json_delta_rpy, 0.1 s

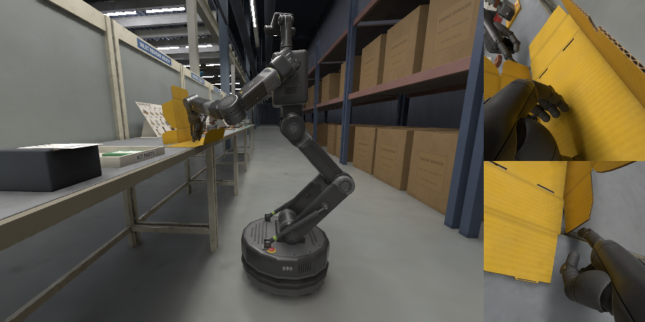R 569 -283 835, -6 -13 -99, 37 92 -14, 0, tips 31 83 88, 27 143 97, 5 40 64, -10 37 59, -23 37 54. L 505 54 838, 22 -2 -98, 1 100 -2, 61, tips 15 -9 124, 21 -85 126, 4 -85 125, -13 -85 121, -28 -87 109. Base. Camera 102 1261 938, 12 -98 -18, -99 -11 -2

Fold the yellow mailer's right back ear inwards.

{"right": {"position": {"x": -8.4, "y": 1.9, "z": -2.0}}, "left": {"position": {"x": 0.1, "y": 0.4, "z": -0.1}, "grip": 0.67}}
